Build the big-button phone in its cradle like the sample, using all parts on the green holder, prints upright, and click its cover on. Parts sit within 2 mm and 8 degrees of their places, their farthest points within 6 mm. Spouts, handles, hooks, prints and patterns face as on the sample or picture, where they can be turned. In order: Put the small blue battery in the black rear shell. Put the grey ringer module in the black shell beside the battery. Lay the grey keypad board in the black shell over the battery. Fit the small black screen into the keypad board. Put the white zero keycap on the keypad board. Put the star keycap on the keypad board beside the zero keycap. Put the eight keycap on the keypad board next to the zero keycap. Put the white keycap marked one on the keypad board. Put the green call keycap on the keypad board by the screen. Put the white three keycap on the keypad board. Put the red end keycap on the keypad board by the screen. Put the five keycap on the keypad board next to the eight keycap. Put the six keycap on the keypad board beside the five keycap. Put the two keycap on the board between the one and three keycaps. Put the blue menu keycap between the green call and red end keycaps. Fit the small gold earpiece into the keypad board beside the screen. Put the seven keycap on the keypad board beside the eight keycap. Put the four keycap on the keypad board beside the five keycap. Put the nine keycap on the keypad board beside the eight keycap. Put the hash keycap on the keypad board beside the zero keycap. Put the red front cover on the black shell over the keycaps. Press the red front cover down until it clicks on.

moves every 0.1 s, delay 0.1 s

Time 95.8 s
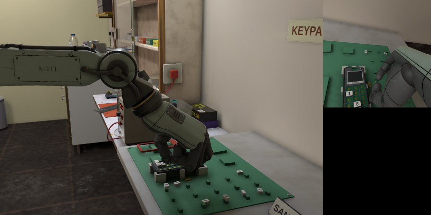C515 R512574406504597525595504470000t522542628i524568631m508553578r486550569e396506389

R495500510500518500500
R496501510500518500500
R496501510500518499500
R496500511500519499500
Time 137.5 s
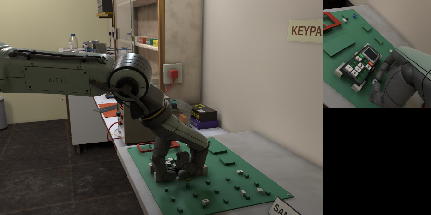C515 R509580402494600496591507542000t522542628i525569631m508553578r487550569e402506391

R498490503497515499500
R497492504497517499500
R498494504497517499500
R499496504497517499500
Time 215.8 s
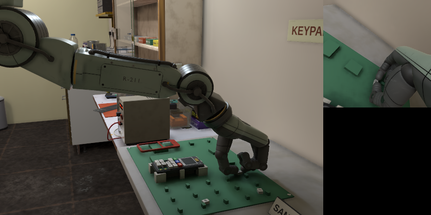C515 R546584415503600501597497525000t522542628i525569631m508552588r487549578e434504393

R500496500m500500496r500500497
R500495500m500500496r500500497
R500494500i500496498m500500496r500500497
R500495500m500500496r500501497
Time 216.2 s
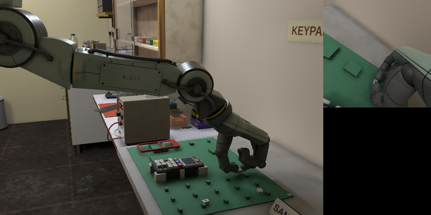C515 R546582415503600501597497525000t522542629i525568631m508552582r487549574e434504393

R500497500
Rm500501497r500501498
hold
Rr500501498
hold
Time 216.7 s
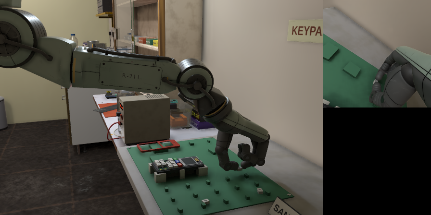C515 R546581415503600501597497525000t522542629i524568631m508553578r487550570e433504393

R500496500499499500500
R498491501500498500500
R494488501500494500500
R489487501500488501500
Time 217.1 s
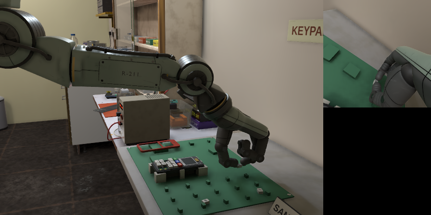C515 R546578415503600501596497528000t522542629i524568631m508553578r487551569e433504393

R485488501501484501500
R484492501501483501500
R483495502501482501500
R483498502501482500500
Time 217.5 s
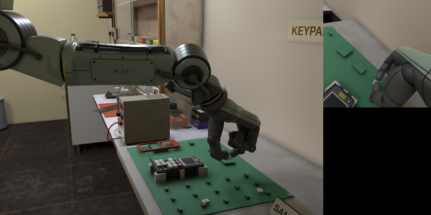C515 R539574416502600502587497550000t522542629i524568631m508553578r487551569e429505392

R483500502500482500500
R483500502500482501500
R484500502501482502500
R484500502501482502500
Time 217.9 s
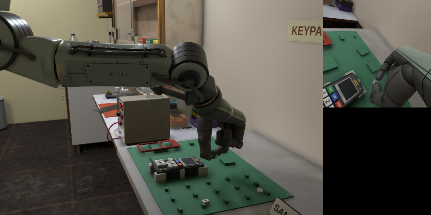C515 R531574417501600502570497571000t522542629i524568631m508553578r487551569e428505391

R483500502500482501500
R483500502500482501500
R483500502500483502500
R483500502500483502500
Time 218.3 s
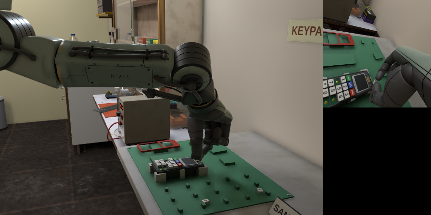C515 R524574418500600503548498588000t522542629i524568631m508553578r487551569e429505390

R484501502500482501500
R484501502500482501500
R483500502500482502500
R483500502500482502500
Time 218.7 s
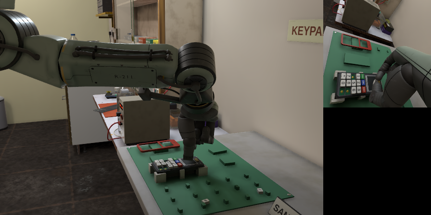C515 R516574419498600502522499597000t522542629i524568631m508553578r487551569e431505390

R484500502500482501500
R483500503500483501500
R483500503500483501500
R483500502500482501500
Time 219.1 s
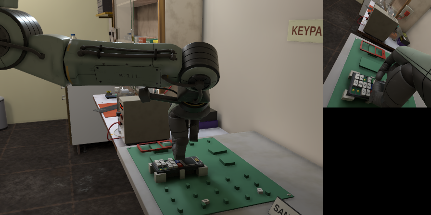C515 R509574420496600501495499600000t522542629i524568631m508553578r487551569e432504390

R486503502500485501500
R492507501499491501500
R497507500499496501500
R499504500
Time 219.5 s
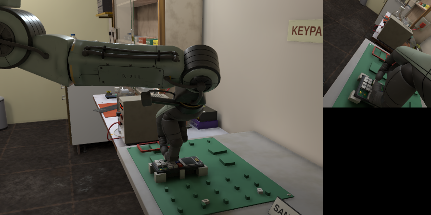C515 R504576420496600500477499597000t522542629i524568631m508553578r487551569e434504391

hold
hold
R500500500501500499500
R500501500501499498500
R500502500
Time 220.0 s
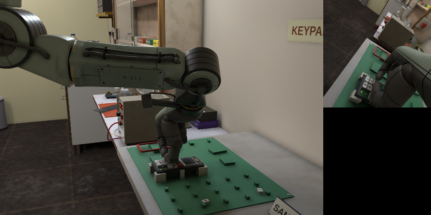C515 R503576420496600500476499597000t522542629i524568631m508553578r487551569e434504391

R501502500500500499500
hold
Rt500503498i500497498
Rt500501500i500499500
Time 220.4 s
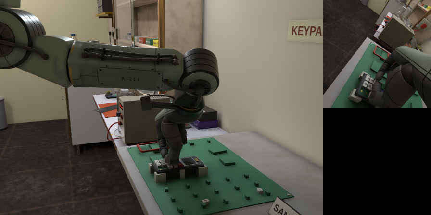C515 R504577420497600500476499597000t522542629i524568631m508553578r487551569e433504391

Rt500499500i500501500
hold
Rt500498500i500501500
Rt500498500i500502500
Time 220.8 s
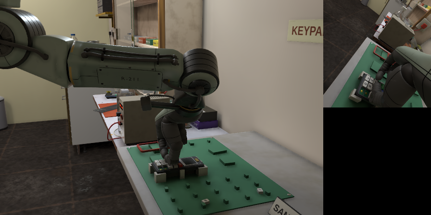C515 R504577420497600500476499597001t522541629i524569631m508553578r487551569e433504391

Rt500496500i499504500
Rt500495500
Rt500495501
Ri500501500
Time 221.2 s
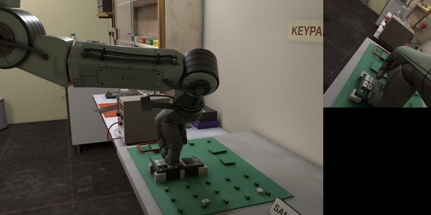C515 R504577420497600500476499597006t522538628i524573631m508553578r487551569e433504391

hold
R499499500
R500497500
R500495500t500501500i500501500m500500502r500499502
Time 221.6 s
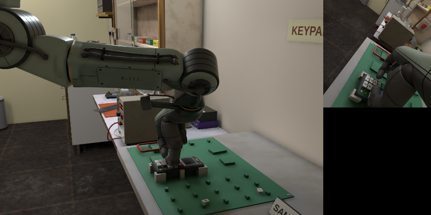C515 R504577420497600500476499597010t522535629i524573631m508553578r487551569e433504391

R500494500t500503499m500499507r500498506
Rt500504499i500501499m500499508r500499507
Rm500500507r500499507
Rm499500505
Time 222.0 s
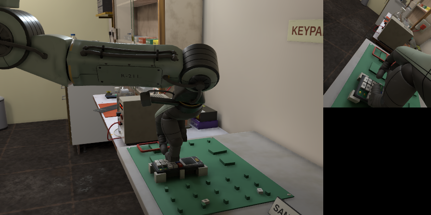C515 R504575420498600500476499597007t522537629i524574631m508552584r487549574e433504391

Rr500499503
R500500500500501500500t500499500i500501500m500500502
R502500497500504499500r500500501
R503500492501509499500
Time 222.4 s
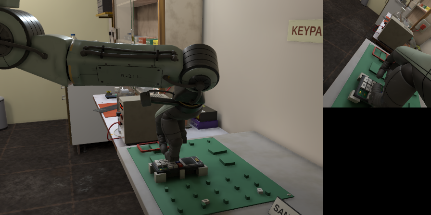C515 R504575420497600500476499597006t522539628i524575630m508552589r487548579e433504391

R505500488501514498500
R506500485500517497500
R507499484500518497500
R507500485500518497500
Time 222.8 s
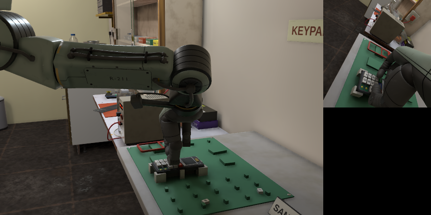C515 R506575415500600501495499600007t522538628i524576630m508552589r487548580e428505389

R507500485500518497500
R507500485499519497500
R507500485499519497500
R507500485499518497500
